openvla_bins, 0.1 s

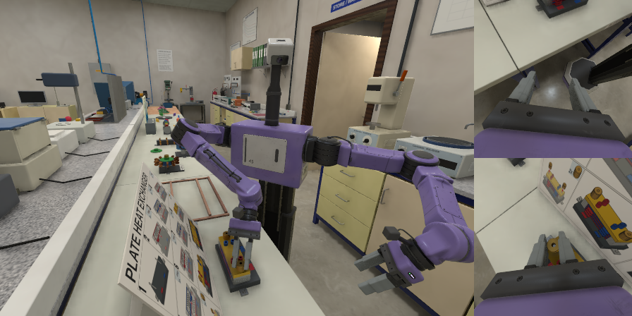R 10 306 618, -15 91 -38, -98 -8 18, 24. L 334 312 565, -65 61 45, 35 -29 89, 67. Base. Camera 1505, 2 -94 -33

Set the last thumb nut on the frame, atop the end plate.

128 128 128 128 128 128 92 128 128 128 128 128 128 182 128 128 128
